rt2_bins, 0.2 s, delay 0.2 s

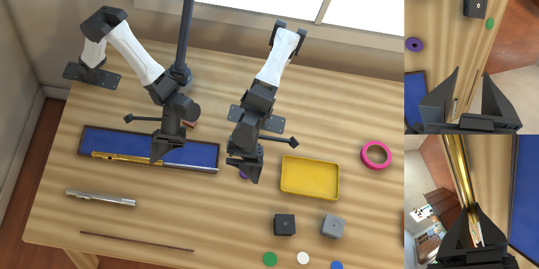R 348 14 99, 77 12 -63, -63 -8 -78, 19. L 348 324 187, 53 8 -85, 84 11 53, 49. Camera 911 216 1466, -45 -5 -89, -25 97 7

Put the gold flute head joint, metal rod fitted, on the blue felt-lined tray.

0 116 121 119 125 152 127 225 128 128 127 128 127 128 89
